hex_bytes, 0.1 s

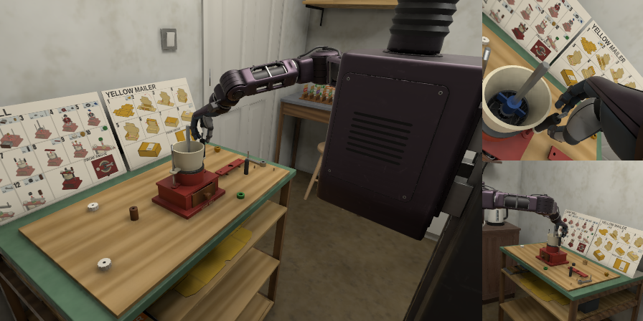R -104 322 824, -3 100 3, -82 -4 57, 26, tips 13 20 104, 20 59 106, 5 58 106, -8 34 55, -18 33 50. Base. Camera 523, 2 43 90, 100 -5 0

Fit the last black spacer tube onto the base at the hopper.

7FA809761800800800AB2800800800800800800800800800800800800800800800800800800
